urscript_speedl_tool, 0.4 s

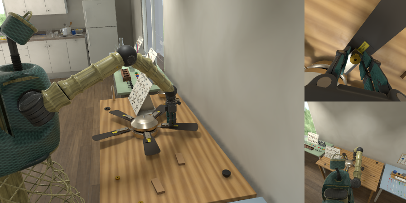R 102 847 1649, 0 100 0, 29 0 -96, 35. Base. Camera 1708, -2 39 92, 100 4 0

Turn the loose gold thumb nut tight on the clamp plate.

speedl(in_tool([0.000, 0.002, 0.001, -0.01, -0.01, -2.13]), a=5)
rq_move(174)
set_base([0.000, 0.000, 0.000])
